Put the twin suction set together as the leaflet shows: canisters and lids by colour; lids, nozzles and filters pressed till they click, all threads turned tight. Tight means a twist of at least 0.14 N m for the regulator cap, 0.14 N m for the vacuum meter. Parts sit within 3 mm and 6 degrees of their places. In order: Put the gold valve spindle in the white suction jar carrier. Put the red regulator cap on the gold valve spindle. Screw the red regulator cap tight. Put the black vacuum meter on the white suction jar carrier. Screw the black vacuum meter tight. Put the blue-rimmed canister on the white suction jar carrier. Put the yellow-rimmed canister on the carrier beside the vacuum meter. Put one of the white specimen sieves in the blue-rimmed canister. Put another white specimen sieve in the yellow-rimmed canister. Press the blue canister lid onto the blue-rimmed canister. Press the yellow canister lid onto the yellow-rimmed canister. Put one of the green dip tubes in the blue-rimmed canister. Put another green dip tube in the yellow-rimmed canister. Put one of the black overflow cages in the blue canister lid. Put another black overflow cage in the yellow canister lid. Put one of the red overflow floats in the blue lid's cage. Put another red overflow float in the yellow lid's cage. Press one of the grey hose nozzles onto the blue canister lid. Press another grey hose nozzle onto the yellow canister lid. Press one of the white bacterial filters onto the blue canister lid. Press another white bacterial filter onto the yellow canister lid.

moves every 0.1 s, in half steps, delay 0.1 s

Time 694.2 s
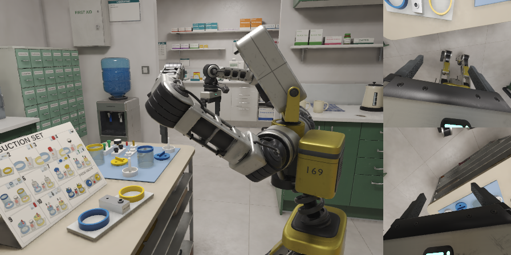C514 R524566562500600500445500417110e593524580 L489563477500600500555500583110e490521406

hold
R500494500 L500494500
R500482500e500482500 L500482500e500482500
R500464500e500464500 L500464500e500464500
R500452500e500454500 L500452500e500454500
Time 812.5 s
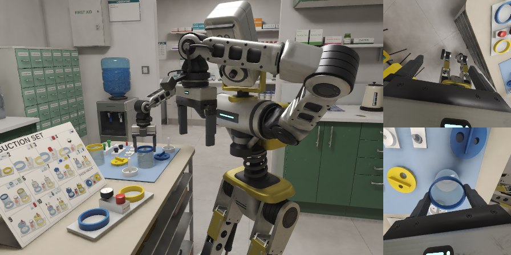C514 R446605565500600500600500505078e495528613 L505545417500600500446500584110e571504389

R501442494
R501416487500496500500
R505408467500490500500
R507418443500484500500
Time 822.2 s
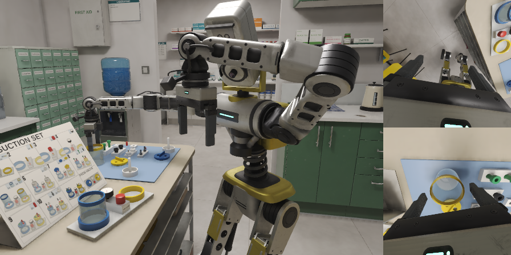C514 R382606574500600500495500600104e454550584 L505545417500600500446500584110e571504389

hold
hold
R501500498500500500460
R500500500500500500460
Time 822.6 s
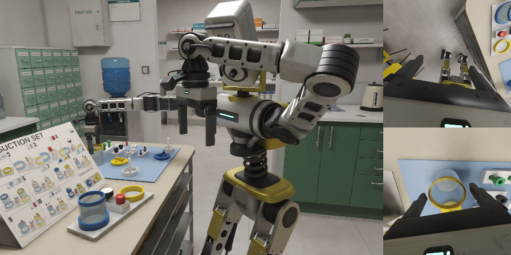C514 R382606574500600500495500600081e454550584 L505545417500600500446500584110e571504389

R500500500500500500460
R500500500500500500490
R500500500500500500490
R500500500500500500490
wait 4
R500488500
R501472498
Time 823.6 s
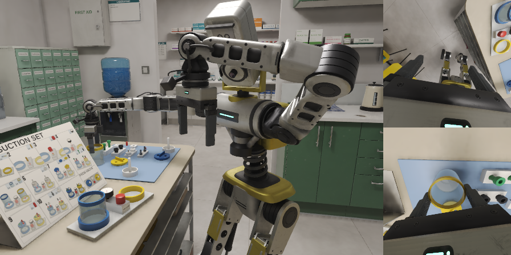C514 R382605574500600500495500600079e454550584 L505545417500600500446500584110e571504389

R507440490
R514414480
R529412461
R544426439
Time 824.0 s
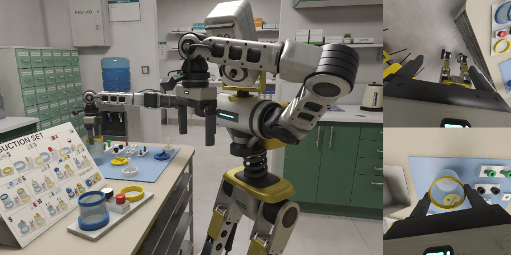C514 R387588567500600500495500600079e455546586 L505545417500600500446500584110e571504389

R555446424
R560462415
R564478411
R566488407
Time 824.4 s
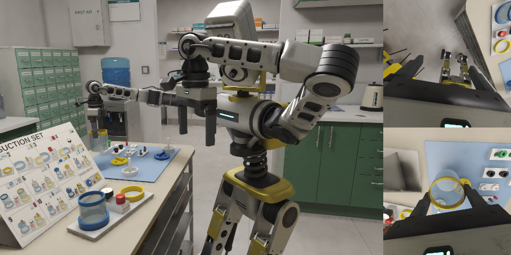C514 R398581552499600500495499600079e457545589 L505545417500600500446500584110e571504389

R568496406e498496495
R568502406e493496490
R567506405e485500480
R566510407e481502474
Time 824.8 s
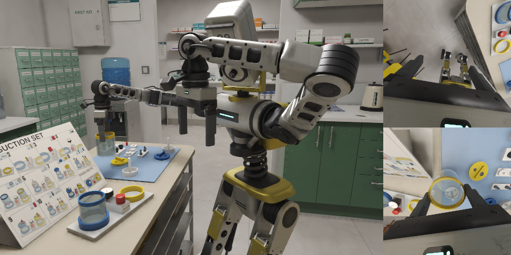C514 R414581530499600500496500600079e456544587 L505545417500600500446500584110e571504389

R566514407e480498468
R568516408
R565516409
R565516409
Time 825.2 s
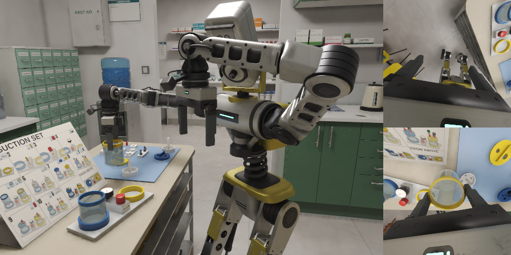C514 R426584513500600500496500600079e451544579 L505545417500600500446500584110e571504389

R565516409
R565518409
R563524413
R560532420
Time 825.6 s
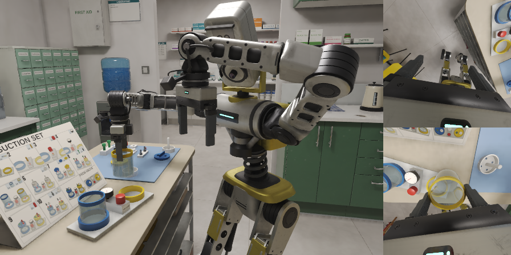C514 R441589492500600500496500600079e445546565 L505545417500600500446500584110e571504389

R542540443
R523542469
R510528489
hold
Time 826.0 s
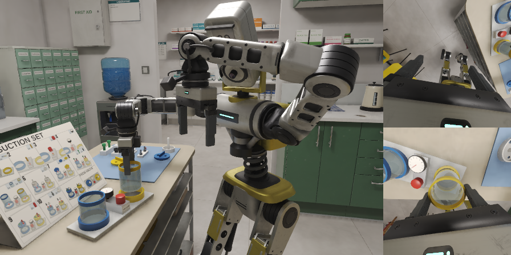C514 R446596486500600500496500600079e443549557 L505545417500600500446500584110e571504389

hold
hold
R497502501
R497506501
R500512500
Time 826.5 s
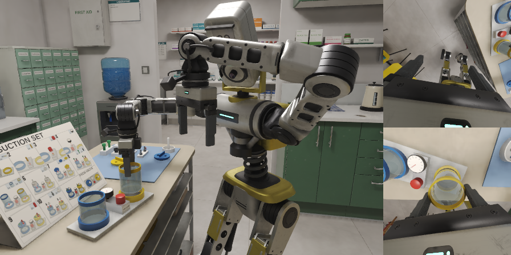C514 R446597486500600500495500600079e443550557 L505545417500600500446500584110e571504389

R500512500
R500512500
R500512500
R500508500
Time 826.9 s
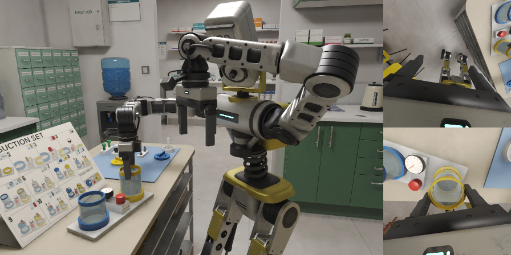C514 R446600486500600500495500600079e443551557 L505545417500600500446500584110e571504389

hold
hold
R500512500
R500526500
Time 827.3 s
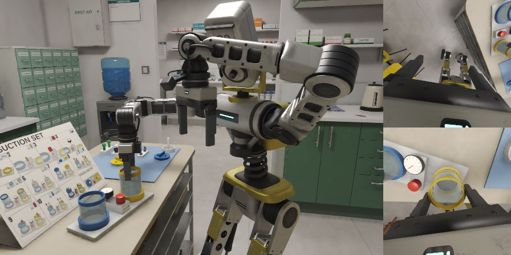C514 R446602486500600500495500600079e443551557 L505545417500600500446500584110e571504389

R500524500
R500512500
hold
hold
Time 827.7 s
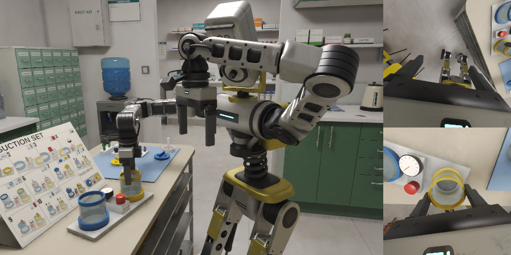C514 R446604485500600500495500600079e444553558 L505545417500600500446500584110e571504389

hold
hold
R500502500501500498516
hold
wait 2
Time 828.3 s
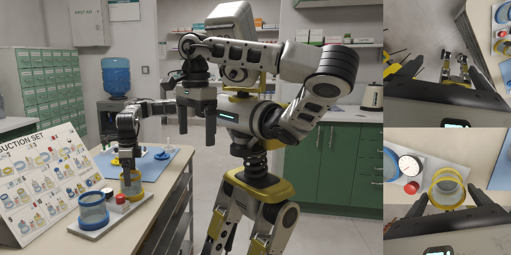C514 R446605486501600500495500600095e444553557 L505545417500600500446500584110e571504389

R500496500
R500474500
R500450504e499474506
R505442527e503468526
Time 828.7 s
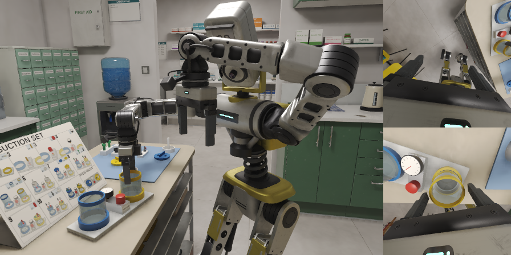C514 R446598486501600500495500600095e443550558 L505545417500600500446500584110e571504389

R509450555500500500460
R516468585500500500460
R518482603500500500460
R521496611500500500479
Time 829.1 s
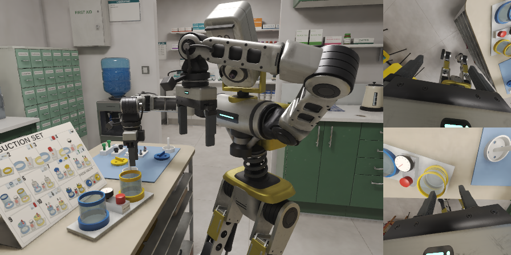C514 R449591505500600500495500600038e448547574 L505545417500600500446500584110e571504389

R520500613
R520502613
R520502613
R522502614
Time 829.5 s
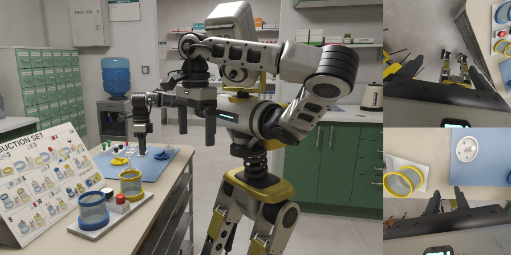C514 R453592526500600499495501600034e465546597 L505545417500600500446500584110e571504389

R520500613
R521500611
R521502611
R520502613e634498548
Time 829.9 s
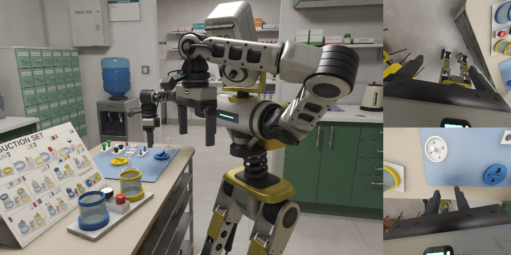C514 R457592550500600499495501600034e491544614 L505545417500600500446500584110e571504389

R520500613e630504530
R518500612e624508518
R520502613
R520500613
